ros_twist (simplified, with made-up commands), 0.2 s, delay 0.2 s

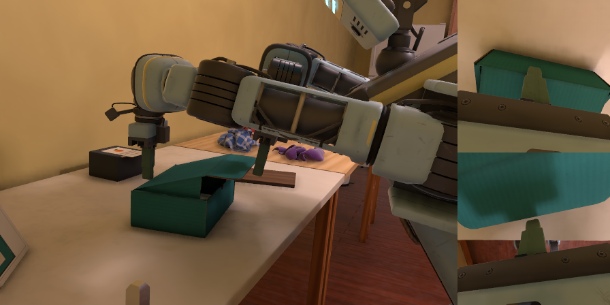R 396 -38 906, 18 1 -98, 7 -100 0, 0. L 643 9 874, 0 -1 -100, 6 -100 1, 0. Base. Camera 198 850 1135, 28 -94 -21, -95 -30 6

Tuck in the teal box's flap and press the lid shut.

right_twist: {linear: {x: 0.019, y: 0.001, z: -0.055}, angular: {x: 0.00, y: 0.00, z: 0.00}}
right_gripper: {position: 0.000}
left_twist: {linear: {x: 0.000, y: 0.000, z: 0.000}, angular: {x: 0.00, y: 0.00, z: 0.00}}
left_gripper: {position: 0.000}
cmd_vel: {linear: {x: 0.000, y: 0.000}, angular: {z: 0.00}}
